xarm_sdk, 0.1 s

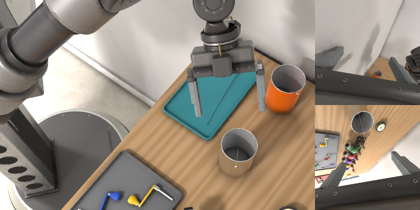R 502 -337 256, 0 -65 -76, 95 -23 20, 110. L 497 64 449, 91 -42 -7, -42 -91 4, 110. Camera 337 -690 993, 4 47 -88, 98 -20 -7
right.set_servo_cartesian([502.0, -336.8, 256.0, 165.4, 38.0, 67.0])
right.set_gripper_position(848)
left.set_servo_cartesian([496.6, 64.2, 448.6, 150.5, -85.4, 4.9])
left.set_gripper_position(850)

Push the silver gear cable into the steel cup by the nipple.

right.set_servo_cartesian([501.9, -324.5, 272.7, 165.6, 38.0, 67.1])
left.set_servo_cartesian([497.0, 63.1, 448.2, 151.2, -85.4, 4.2])
